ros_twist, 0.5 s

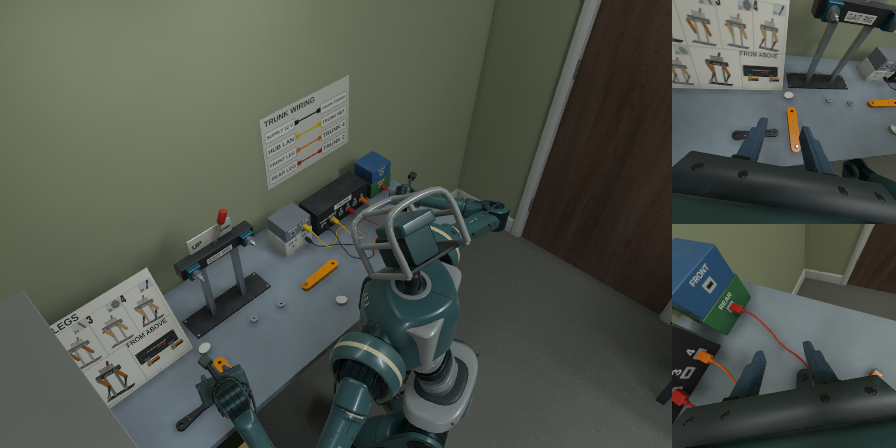R 264 -607 93, 19 -64 -74, -96 -28 0, 52. L 394 364 242, 66 -41 -63, -54 -84 -1, 45. Base. Camera -195 834 1443, 33 -63 -70, -89 -46 -1

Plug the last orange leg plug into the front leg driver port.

right_twist: {linear: {x: -0.112, y: 0.004, z: -0.006}, angular: {x: 0.01, y: 0.01, z: -0.70}}
right_gripper: {position: 0.062}
left_twist: {linear: {x: 0.000, y: 0.000, z: 0.000}, angular: {x: 0.00, y: 0.00, z: 0.00}}
left_gripper: {position: 0.045}
cmd_vel: {linear: {x: 0.000, y: 0.000}, angular: {z: 0.000}}
